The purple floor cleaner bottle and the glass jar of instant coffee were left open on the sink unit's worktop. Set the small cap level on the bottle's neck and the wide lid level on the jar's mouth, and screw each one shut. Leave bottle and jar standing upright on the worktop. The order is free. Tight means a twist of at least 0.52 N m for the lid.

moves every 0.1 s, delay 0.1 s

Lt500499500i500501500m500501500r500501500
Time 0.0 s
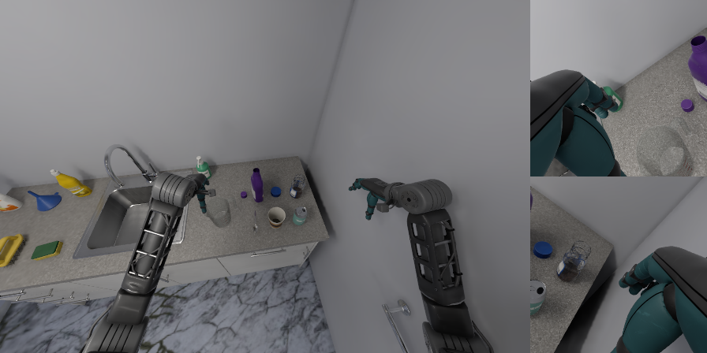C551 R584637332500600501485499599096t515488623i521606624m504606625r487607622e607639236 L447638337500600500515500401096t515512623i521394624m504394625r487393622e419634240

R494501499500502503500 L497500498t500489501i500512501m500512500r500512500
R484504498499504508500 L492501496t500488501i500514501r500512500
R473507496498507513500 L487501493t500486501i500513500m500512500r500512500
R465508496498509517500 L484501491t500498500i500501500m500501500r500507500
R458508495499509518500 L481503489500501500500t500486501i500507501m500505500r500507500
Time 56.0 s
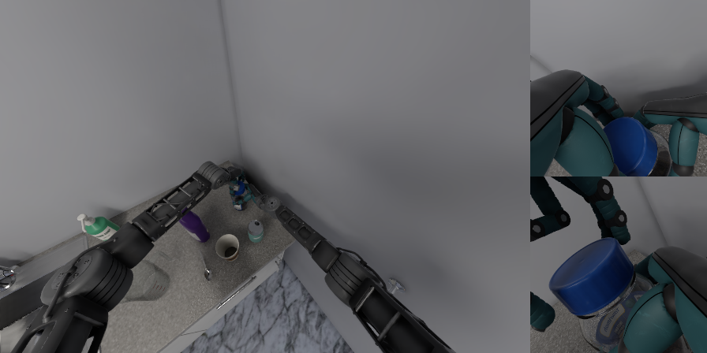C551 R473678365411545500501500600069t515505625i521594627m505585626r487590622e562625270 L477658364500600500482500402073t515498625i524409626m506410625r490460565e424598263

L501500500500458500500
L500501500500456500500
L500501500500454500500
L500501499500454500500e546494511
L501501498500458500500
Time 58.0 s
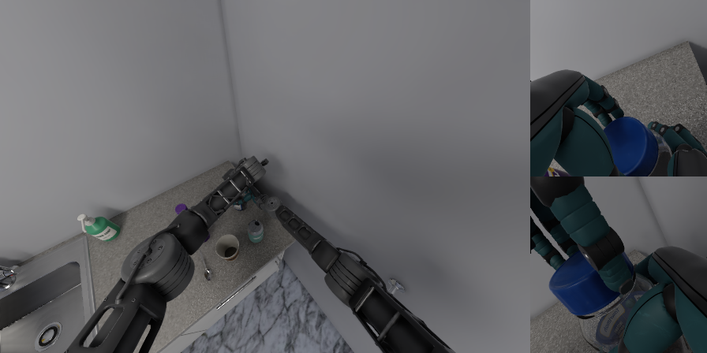C551 R473678365411546500501500600069t515505625i521594627m505585626r487590622e562625270 L477658364500600500584500446070t515496624i524411626m506411625r490460566e457593270

Lt500495500i500504500m500505500
Lt499495500i500506500m501500500
Li500506500m500499500
Lt499500500i499500500
Lt501483499i499508500m500509499r500500499
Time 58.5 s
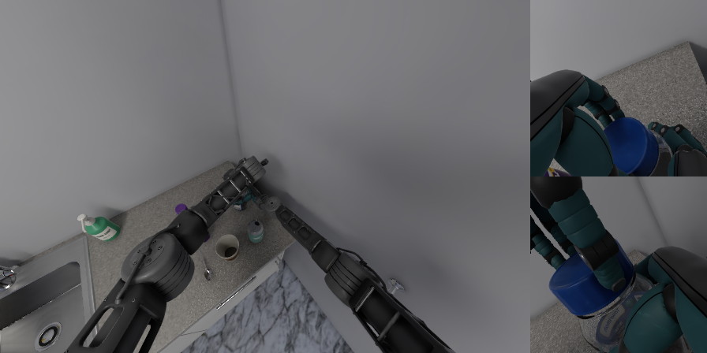C551 R473678365411545500501500600069t515505625i521594627m505585626r487590622e562625270 L477658364500600500584500446062t515491624i524414625m506413625r490460566e457593270

L501501499500501500500t503466494i499518499m500518497r500500497
L500501499500505500500t504454486i498526496m499524494
L500502499500510500500r500500497
L500502500500517500500t504454485i498527496m500525494r500500497
L500502499500525500500
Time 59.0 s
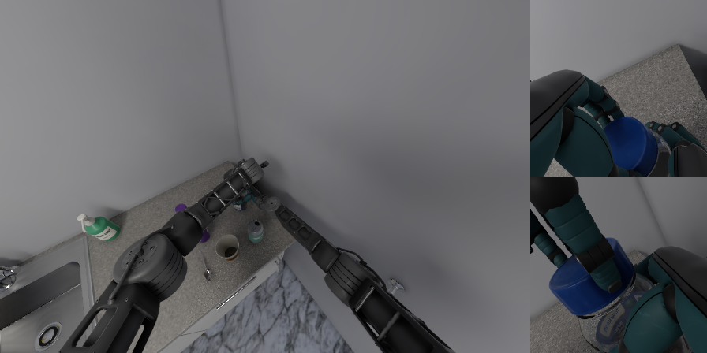C551 R473678365411545501501500600069t515506625i521595627m505585626r487590622e562625270 L477659364499600500575501434057t516487625i523415625m505415625r490460561e450595269

L500502499500534500500t503454485r500500497
L500502500500542500500e454502492
L500502499500545500500r500499497
L500502499500546499500
L501502499500545499500
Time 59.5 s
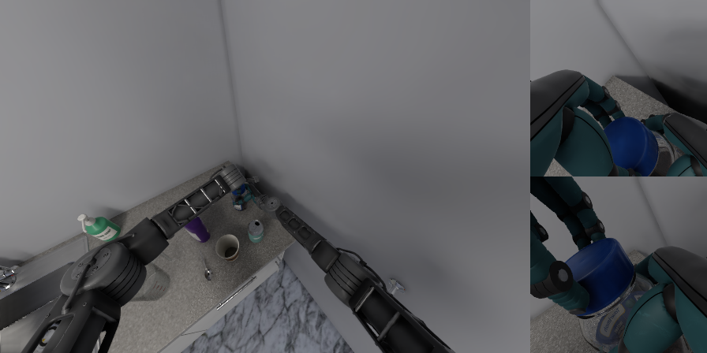C551 R473678365411545501501500600069t515505625i521594627m505585625r487590622e562626270 L477659364499600500510500401057t518488625i524416626m506416625r490459557e428597265

L502502499500544500500i498527495r500499499e484491498
L503502499500538500500t496454484
L503501499500530499500
Rt496542495 L504501498500518499500t491454484m501522494r500499499
L504501497500509499500t487455485i501528495m502521494
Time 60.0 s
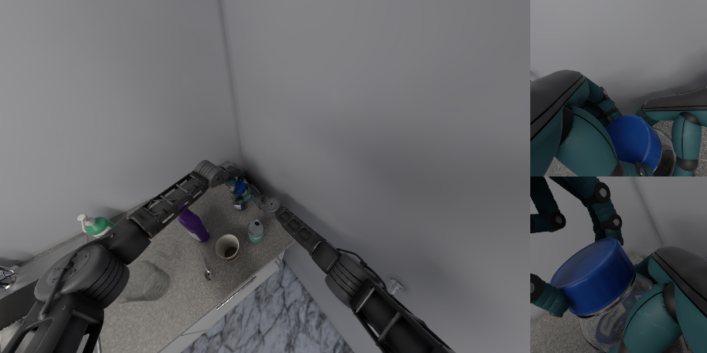C551 R473678366411545503503500600069t516505625i521594627m505585625r487590622e562626270 L476659365499600500456500410055t528487624i521415625m503419625r490458556e424595264

Lt484455485
Lt483455484
Rt496534497i500486502m501488498 L505501497500504500500t489460488i501524496m502517495
Rt498513500i500495501m500496499 L504501497t494486499i501509500m501507499
Rt500499500i500501500m500501500r500501500 L502501498t500501500i500499500m500499500
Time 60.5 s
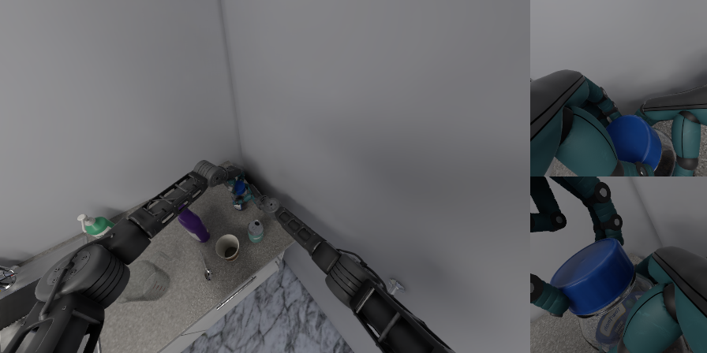C551 R473678366411545504504499600071t517505625i521596626m505586625r487590622e562626270 L476659365499600501455500411055t529487624i520415625m502419625r490457555e424595264

Rt500497500i500502500m500503500r500503500 Lt500503500i500497500m501497500
R500502496499498500500t499496501i500503500m500504500r500505500 Lt499504500i500495500m500495500
R499502496499498500500t498488498i500505499m500522499r500511500 Lt494517499i501485500m502484500r500502504
Rt498487497i500504499m500519500 L499499499t488522499i502485500m502483500r500501505
Rt498489496m499512499r500508500 L498490498500500500500t489513500i502493500m503491500r500500507
